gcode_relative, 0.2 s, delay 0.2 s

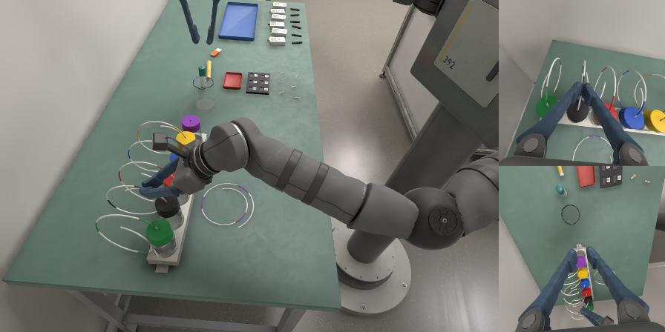R 650 -334 1093, -1 0 -100, -95 31 0, 20. L 832 42 956, 73 -23 -64, -31 -95 0, 1. Camera 727 450 1490, -18 -61 -77, -97 24 3

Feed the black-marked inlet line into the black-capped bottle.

T1 G91 G1 X0.0 Y0.0 Z0.0 A0.0 B0.0 C0.0 S20.6
T2 G91 G1 X-8.4 Y2.2 Z-11.3 A-2.3 B-6.3 C-0.4 S0.2
